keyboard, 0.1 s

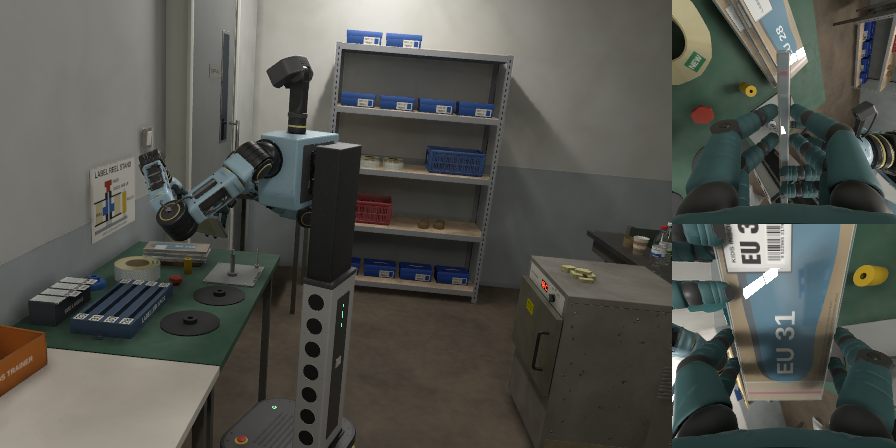R -414 509 1876, -38 58 -72, 28 81 51, 100, tips 19 -58 131, 19 58 131, -19 58 131, -19 -58 131. L -502 472 1882, 28 81 51, 39 -58 72, 9, tips 18 12 132, 19 -13 131, -19 -13 131, -19 14 131. Base. Camera 1533, 2 25 97, 100 -8 0

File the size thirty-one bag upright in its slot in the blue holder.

R> x15 index 0 2 0 middle 0 3 -1 ring 0 -2 -1 L> x9 ring 0 -1 -1
